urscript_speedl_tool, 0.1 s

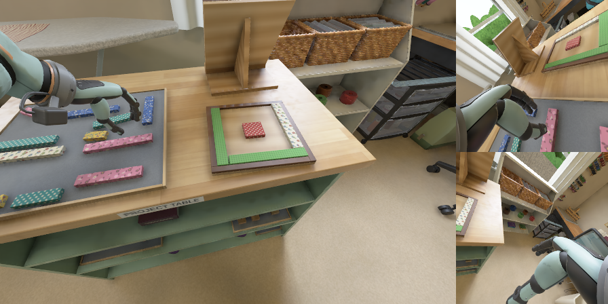R 334 107 81, -10 99 -1, 56 7 82, 81, tips 13 -10 103, 18 89 104, 3 90 105. L -214 241 281, 4 100 7, -44 8 -90, 30, tips 13 -18 105, 17 -61 105, 4 -60 106. Base. Camera 1092, 0 77 64, 100 0 0

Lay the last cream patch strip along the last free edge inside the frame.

speedl(in_tool([0.000, 0.000, 0.000, 0.00, 0.00, 0.00]), a=5) # right
rq_move(0) # right
set_thumb([0.000, 0.000, 0.000]) # right
set_index([0.000, 0.000, 0.000]) # right
set_middle([0.000, 0.000, 0.000]) # right
speedl(in_tool([-0.214, 0.130, 0.003, -0.10, -0.02, -0.61]), a=5) # left
rq_move(160) # left
set_thumb([0.000, 0.000, 0.000]) # left
set_index([0.000, 0.000, 0.000]) # left
set_middle([0.000, 0.000, 0.000]) # left
set_base([0.000, 0.000, 0.00])
